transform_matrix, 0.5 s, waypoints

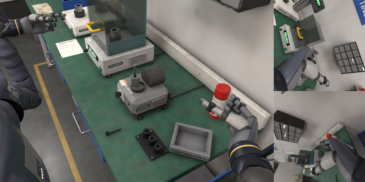R 566 -166 445, 0 100 8, 93 4 -38, 96, tips 15 -12 123, 21 106 124, 4 106 125, -13 107 122, -28 104 102. L 340 488 455, 80 -58 17, -60 -75 29, 71, tips 15 12 123, 16 -105 124, 6 -43 76, -10 -40 69, -22 -38 62. Camera 201 -424 834, 36 66 -66, 88 -48 0
right matrix: 0.379 0.925 -0.003 0.566 -0.077 0.035 0.996 -0.166 0.922 -0.377 0.084 0.445; gripper: 0.096; thumb: 0.015 -0.012 0.123; index: 0.021 0.106 0.124; middle: 0.004 0.106 0.125; ring: -0.013 0.107 0.122; little: -0.028 0.104 0.102
left matrix: 0.036 -0.600 0.799 0.340 0.334 -0.747 -0.575 0.488 0.942 0.288 0.174 0.455; gripper: 0.071; thumb: 0.015 0.012 0.123; index: 0.016 -0.105 0.124; middle: 0.006 -0.043 0.076; ring: -0.010 -0.040 0.069; little: -0.022 -0.038 0.062

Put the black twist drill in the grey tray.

left matrix: 0.178 -0.613 0.770 0.402 0.146 -0.757 -0.636 0.451 0.973 0.226 -0.045 0.410; gripper: 0.036; thumb: 0.015 -0.013 0.124; index: 0.016 -0.080 0.125; middle: 0.006 -0.043 0.074; ring: -0.010 -0.040 0.066; little: -0.021 -0.039 0.060
